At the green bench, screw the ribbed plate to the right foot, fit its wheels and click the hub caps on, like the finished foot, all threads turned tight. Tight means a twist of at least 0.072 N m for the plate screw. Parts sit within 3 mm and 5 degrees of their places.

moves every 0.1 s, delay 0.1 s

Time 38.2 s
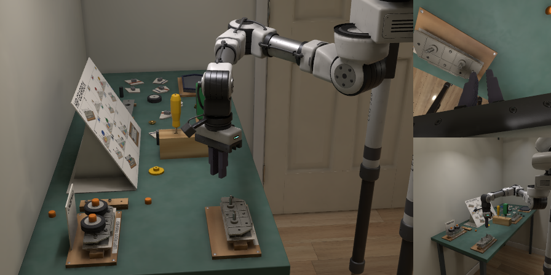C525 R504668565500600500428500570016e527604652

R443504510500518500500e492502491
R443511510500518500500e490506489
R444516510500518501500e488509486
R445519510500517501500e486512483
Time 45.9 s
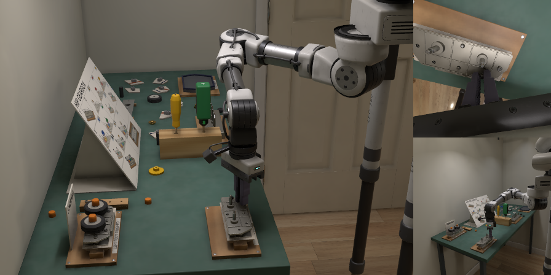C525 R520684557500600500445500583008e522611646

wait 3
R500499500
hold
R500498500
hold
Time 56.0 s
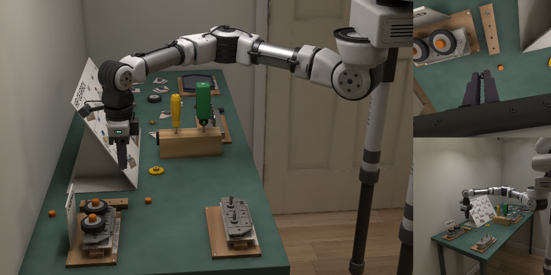C525 R450662567499600500494500600008e513605631

R554486477e508486512
R555492477e506491508
R555495477e505493507
R556499477e502496502
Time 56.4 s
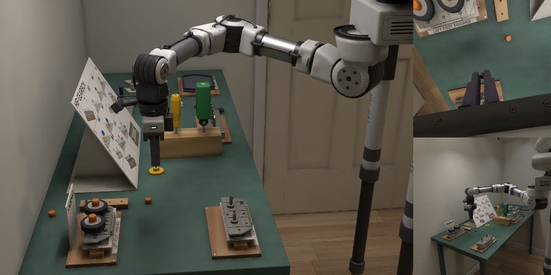C525 R472657558499600500494500600008e516599636

R556502476e500497499
R555506476e498499496
R555510477e496500493
R554514478e494502490
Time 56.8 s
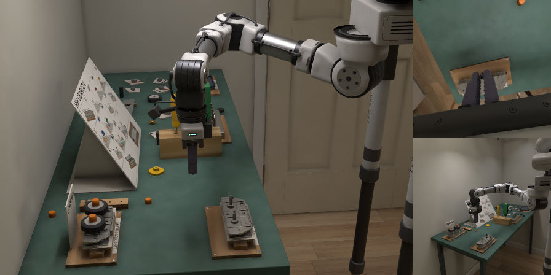C525 R494659549500600500494500600008e517598636

R552518478e491505484
R549525479e489509481
R544530481e489510481
R535532486
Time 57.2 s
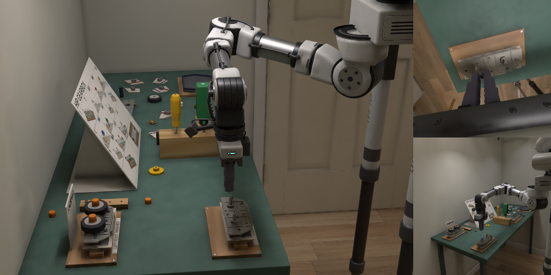C525 R514667540500600500494500600008e513599631

R524530490
R513524495
R507518497
R503510499
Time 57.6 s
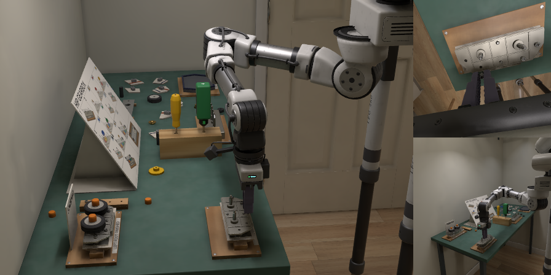C525 R523678536500600500494500600008e510605625

hold
hold
hold
R498500500
R497502500
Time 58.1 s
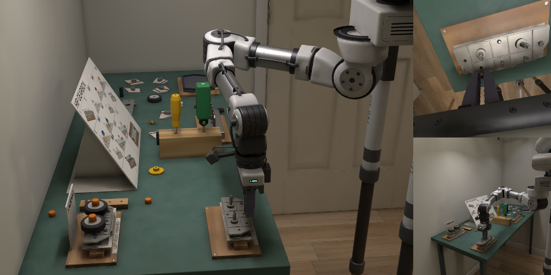C525 R524680536500600500494500600008e510606624

R496504500
R496505500
R498505499
R499505499
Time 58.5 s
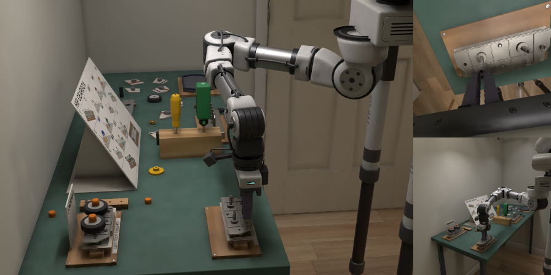C525 R522681536500600500494500600008e510607624

R500505500
R500505500
R501505500
R500506500
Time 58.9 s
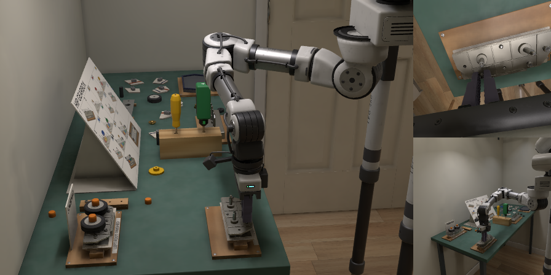C525 R522683536500600500494500600008e509608624

R500506500
hold
R500500500
hold
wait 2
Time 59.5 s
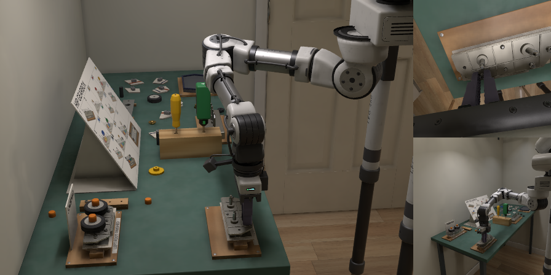C525 R522685536500600500494500600008e509609624

hold
hold
R500500501500500500510
R500500501500500500508
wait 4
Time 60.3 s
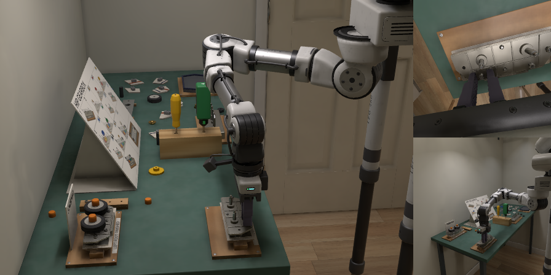C525 R522685536500600500494500600016e509609624

R500499499
R500492500
R499484500
R497473501500501500500
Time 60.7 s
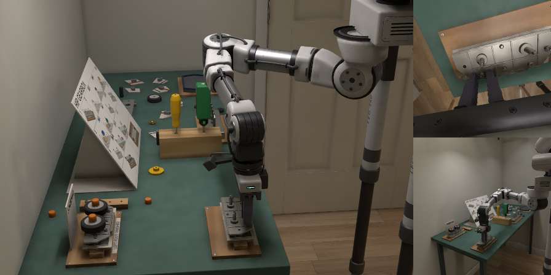C525 R522683536500600500494500600016e509609624

R493464502
R486455506500502500500e507477509
R477452509500503500504e510473514
R466457513500504500500
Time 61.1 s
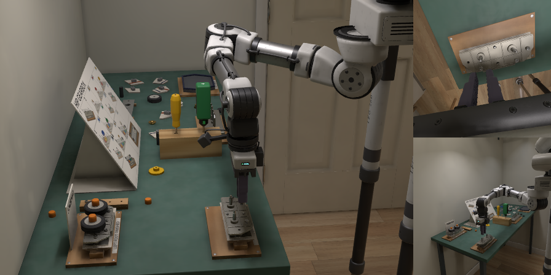C525 R518667538500600500496500600016e511602627

R457466517500504500500
R450478520500505500500
R447490521500505500500e506500511
R445500521501506500500e504502509
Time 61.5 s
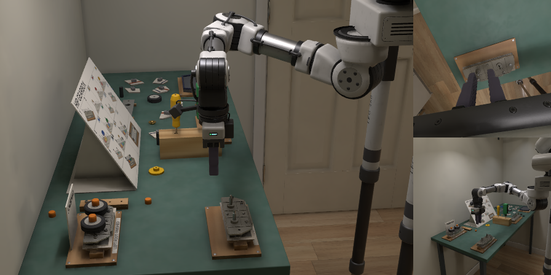C525 R501655545500600500502500600020e515597633

R445507521501505500500e501505504
R445512521500505500500e499510502
R446516521500505501500e498513501
R447519521500506501500e496514497
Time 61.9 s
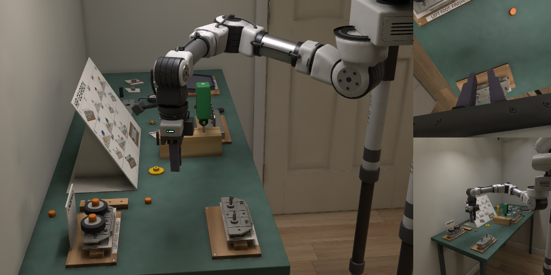C525 R479658553501600500509500600020e516599635

R448522520500505501500e495512494
R448524520500505501500
R449526519500505501500
R450527519500505501500
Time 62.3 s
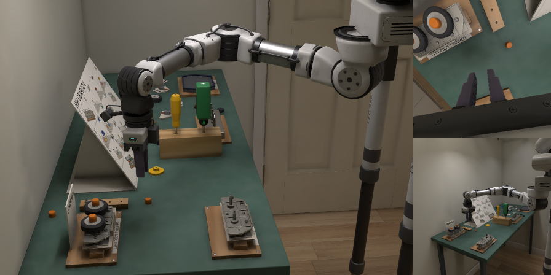C525 R458666562501600500517500599020e514604633

R450528519501505501500e489516479
R451529518501505501500e489516476
R454529517500505501500e488517473
R460526514500504501500e490515473
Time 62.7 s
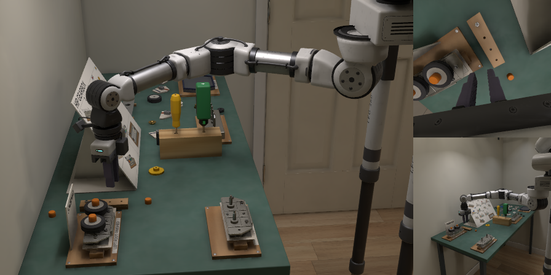C525 R438677570501600500524500597020e510612626

R467523512500503501500
R476515507500502501500
R484511505500502501500
R492506502
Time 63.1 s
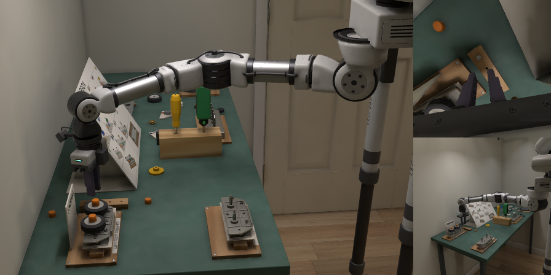C525 R426685574501600500528500596020e506618616

hold
R500500499
hold
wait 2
R493501502
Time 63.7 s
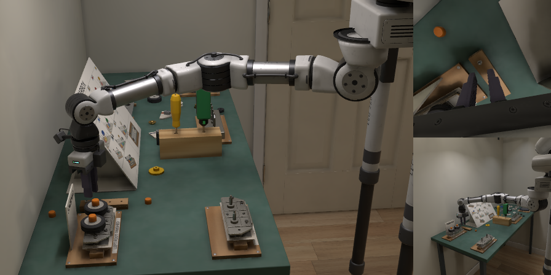C525 R425686575500600500528500596020e506619614

R487503503
R488511502
R494517501
R499516501
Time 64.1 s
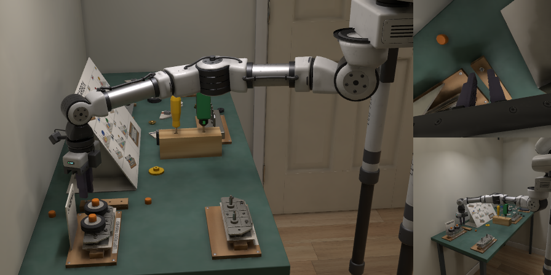C525 R421688575500600500528500596020e505620608

R500511500
hold
hold
hold
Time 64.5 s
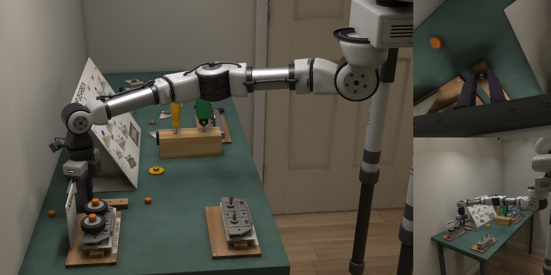C525 R421693576500600500528500596020e505623607

R500500501500500500480
hold
hold
hold
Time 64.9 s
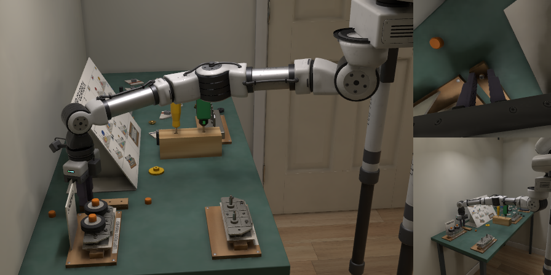C525 R421693576500600500528500596015e505623607

hold
hold
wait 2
R500492500
R500484499
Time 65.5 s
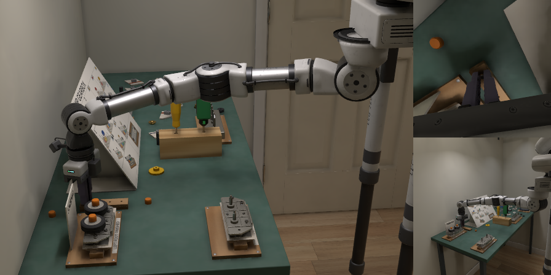C525 R421693576500600500528500596008e505623607

R501473496500498500500
R505468491500496500500e499481504
R510462482500492500500e500477506
R516460473500489500500e500477505
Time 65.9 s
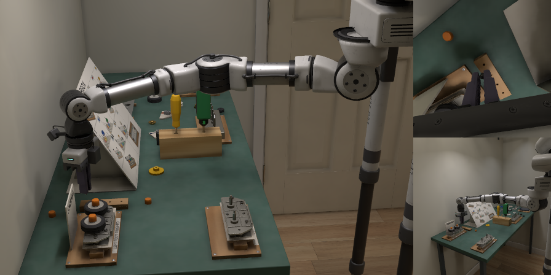C525 R422682573500600500525500597008e505618609

R523465466500486499500e501481504
R527470462500484499500e501482502
R532478460500483499500e501485501
R534482459500482500500
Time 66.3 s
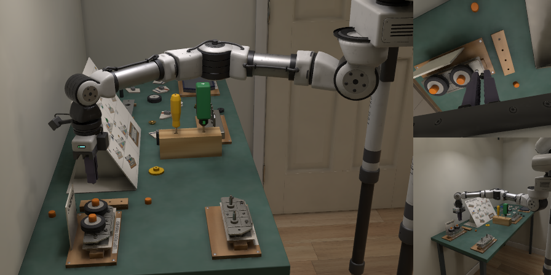C525 R431668559500600500505500600008e505610611

R538487460500482500500
R541491462500481499500
R543495466499481499500e501495503
R545497469499481499500e501495503
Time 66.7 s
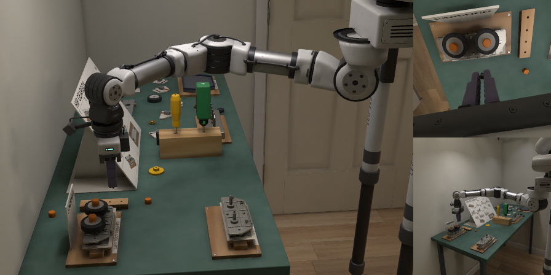C525 R447663543500600501479499598008e506606612

R548500473500481500500e502497506
R550502476500481500500e501499504
R552505480500481499500e502500507
R553507483499481499500e501501505
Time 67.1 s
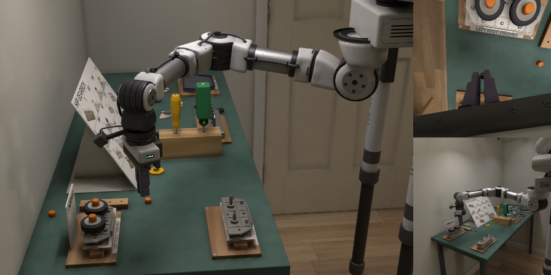C525 R466664533499600501454499589008e507605613

R554508487499481499500e501504506
R554510492500481499500e501505506
R555512496500481500500e502503508
R555513499500482500500
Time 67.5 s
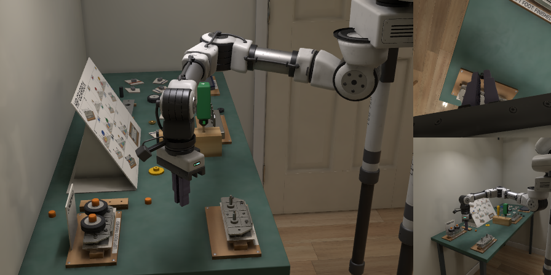C525 R488667528500600500432500573008e507606616

R553515502500483499500
R550516504500484499500e501507506
R543517505500485499500e501505505
R535516505500488500500
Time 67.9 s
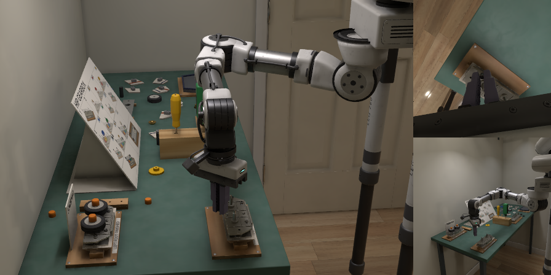C525 R509674529500600500417500555008e508608619

R523514503500491500500
R514512502500494499500
R507507501500497499500
hold
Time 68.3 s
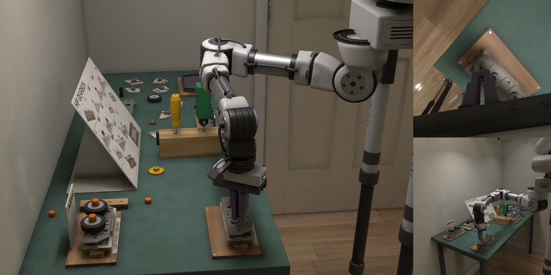C525 R518679530500600500411500545008e508610619

hold
R499500500
hold
hold
hold
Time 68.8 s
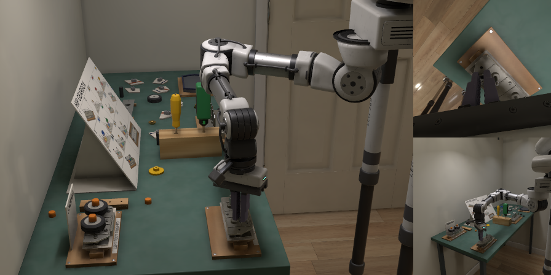C525 R518679530500600500411500545008e508611619

R499501499
R498503497
R498505497
R499505498
R500505500
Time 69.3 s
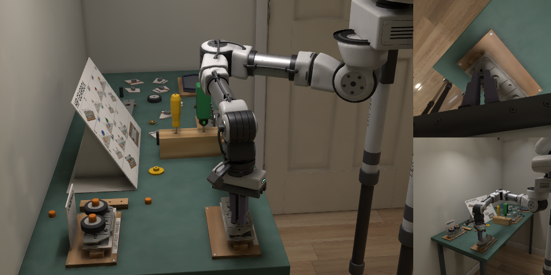C525 R517681529500600500411500545008e507611619

R500505500
R500505500
R500505500
R500505500
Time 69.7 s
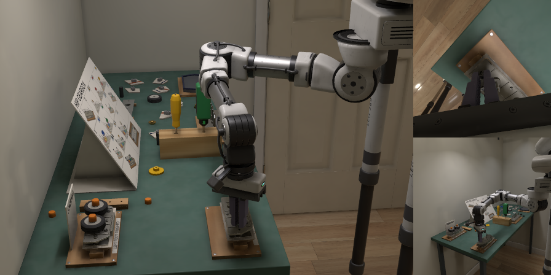C525 R517683529500600500411500545008e507613618

R500505500
R500505500
R500505500
R500500500
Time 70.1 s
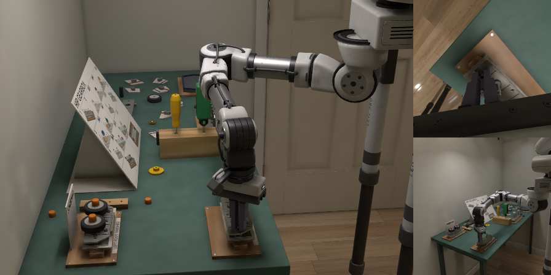C525 R517684529500600500411500545008e507614618

hold
hold
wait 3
R500499500
hold
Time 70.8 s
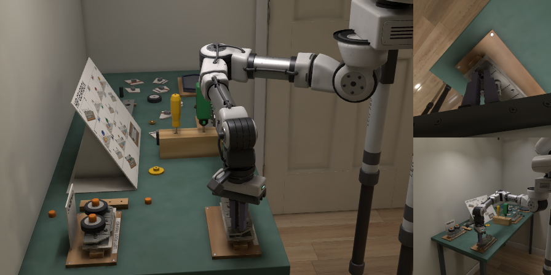C525 R517684529500600500411500545008e507614618

R500499500
R500499500
hold
hold
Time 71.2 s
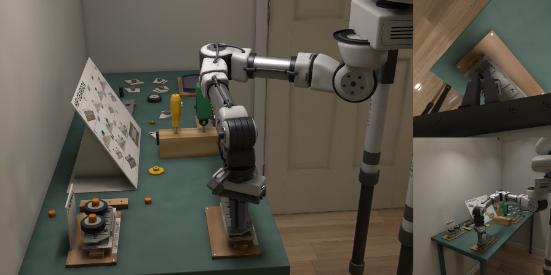C525 R517684529500600500411500545008e507614618

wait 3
R500501500
R500502500
hold
R501501499
R501501499
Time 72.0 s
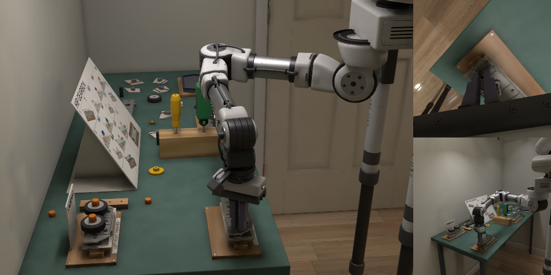C525 R517684529500600500411500545008e507614618

R501502500
R500502502
hold
R500501502
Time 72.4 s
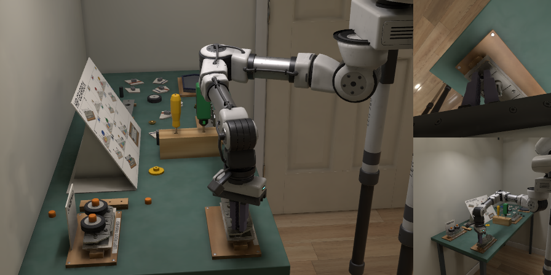C525 R517685529500600500411500545008e507614618

R499501502
R499502501
hold
R499501500
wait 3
R500502501
hold
R500501501
hold
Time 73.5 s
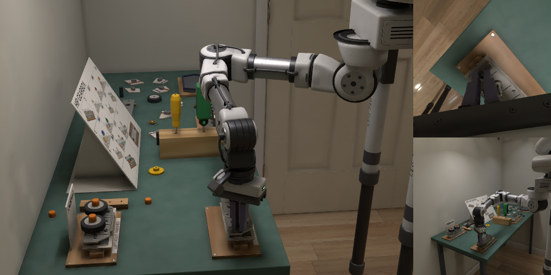C525 R517685529500600500411500545008e507614618

hold
R499500501
hold
R499499501
R500498501
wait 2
R500500500500500500500
hold
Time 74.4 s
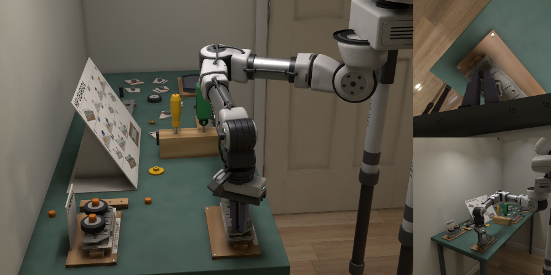C525 R517685529500600500411500545008e507614618

R500501500
hold
R500500500500500500510
R500500500500500500508
hold
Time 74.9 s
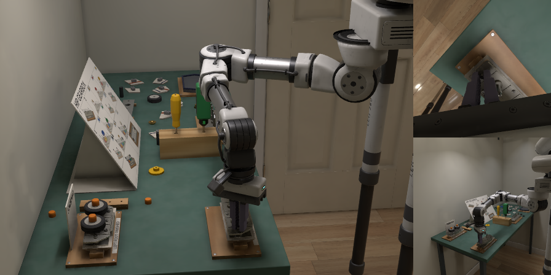C525 R517685529500600500411501545008e507615618

hold
hold
R499494501
R498487502
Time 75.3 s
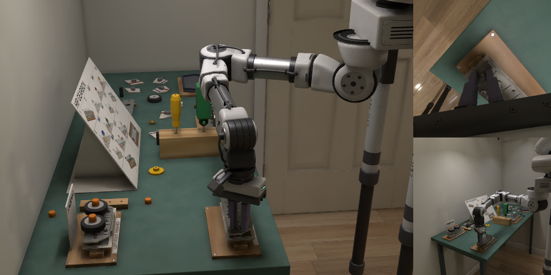C525 R517685529500600500411501545016e507615618

R494479508
R488475514500501500500
R481471523501503500500
R477466529501505500540e513481528
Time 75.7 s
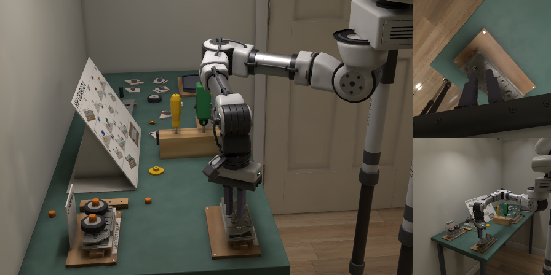C525 R514676533500600500411500546016e509611622

R475464533500506500540e517479533
R475463535500507500540
R476465537500507500540
R477466538500508500540
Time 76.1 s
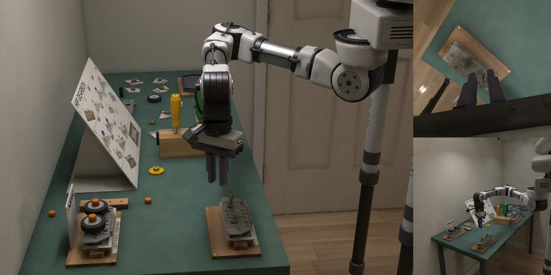C525 R504661547500600500415500553027e515604635

R478469540500510500531e523484529
R478470541501511500500
R480471543501512500500
R481473544500512500500
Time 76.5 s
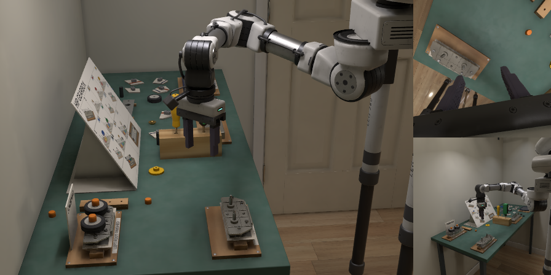C525 R496649563500600500423500564065e524598647

R483475547500513500500e527491526
R485477549501514500500e528489524
R487479550501515500500e528490522
R489481551500515500500e528494521
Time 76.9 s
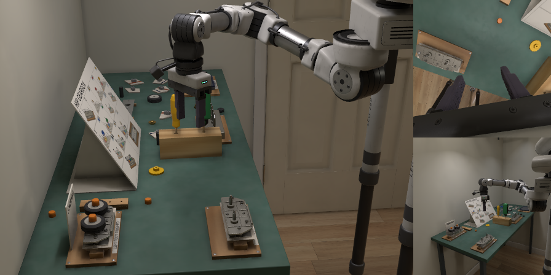C525 R489639582500600500437500578065e535595657

R491484552500515500500e529496521
R494486554501515500500e530497520
R497489555501516500500e531498519
R500491555501515500500e532499518
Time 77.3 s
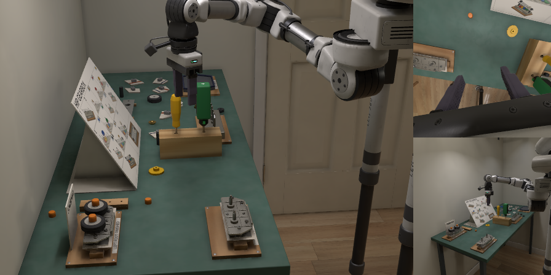C525 R486632603500600500455500589065e547593665

R502494555500515500500e532501517
R505497555500514500500e532503516
R508500555500513500500e533504515
R510503555501511500500e534505514
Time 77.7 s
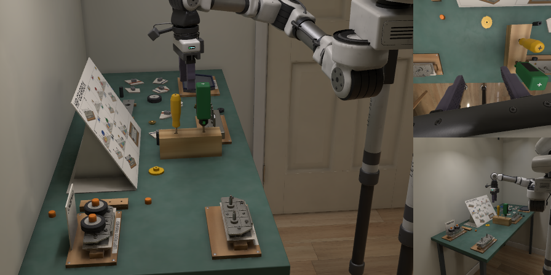C525 R488630626500600500474500597065e560593672

R512505554501510500500e534508513
R514507552500509500500e533508511
R514508546500507500500e529508509
R513508538500505500500e525508507
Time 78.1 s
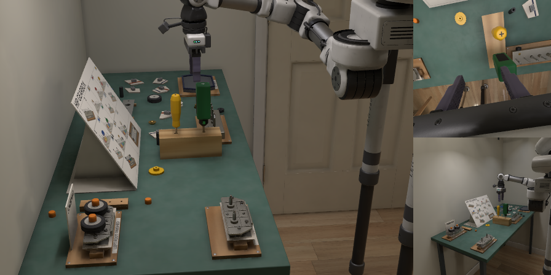C525 R493632647500600500487500599065e573596678

R510506527501503500500e518507505
R508505519501502500500e513505503
R504503510e507500501
Re502499500
